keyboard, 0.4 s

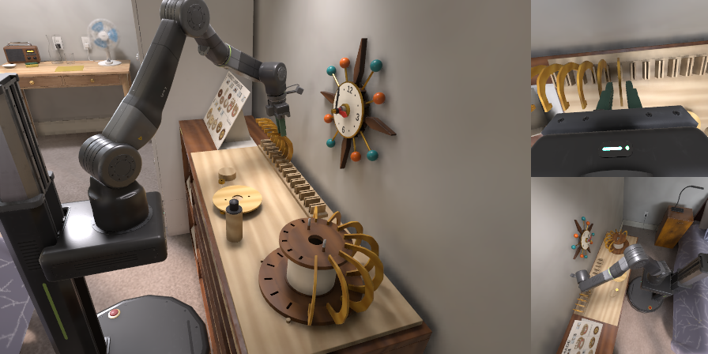R 80 475 1193, 19 98 5, 30 -1 -95, 23. Base. Camera 655, 2 49 87, 100 -4 0

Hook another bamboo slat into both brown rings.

> f29 w1 x23
